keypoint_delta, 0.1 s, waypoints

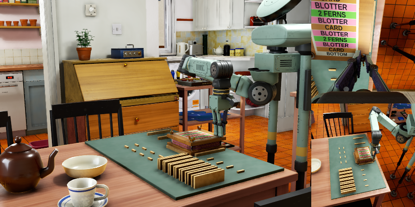R 254 362 1467, 0 100 1, 84 0 54, 11. Base. Camera 1199, 0 16 99, 100 2 0

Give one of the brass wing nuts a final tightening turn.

R500500500489500494509500507 B500500500
